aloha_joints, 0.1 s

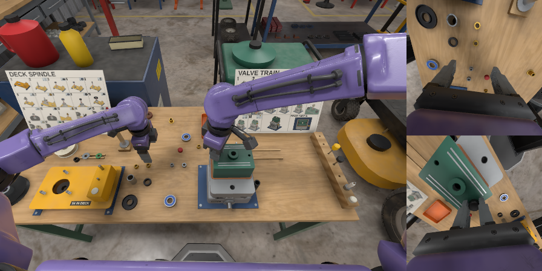R joints 138 13 48 112 -30 -65 21, 412 -38 239, 0 0 -100, -89 46 0, 23. L joints 79 53 90 105 -68 -100 -5, 486 212 131, 0 0 -100, 100 2 0, 80. Torso joints 808. Base. Camera 124 0 715, 60 1 -80, 1 -100 0
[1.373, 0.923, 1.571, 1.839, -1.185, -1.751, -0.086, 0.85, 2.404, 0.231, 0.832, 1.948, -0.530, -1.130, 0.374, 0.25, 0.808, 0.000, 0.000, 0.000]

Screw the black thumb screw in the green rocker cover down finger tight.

[1.371, 0.924, 1.572, 1.838, -1.187, -1.748, -0.089, 0.85, 2.522, 0.107, 0.719, 1.947, -0.361, -1.006, 0.870, 0.00, 0.808, 0.000, 0.000, 0.000]
